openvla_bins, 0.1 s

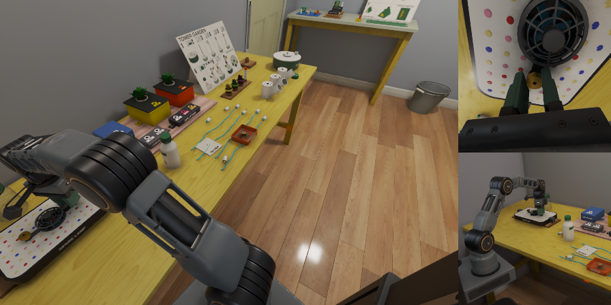R -473 139 611, 0 72 70, -100 -5 6, 21. Base. Camera 588, 0 -72 -69

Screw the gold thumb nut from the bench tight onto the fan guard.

128 128 128 128 129 129 32 128 128 128
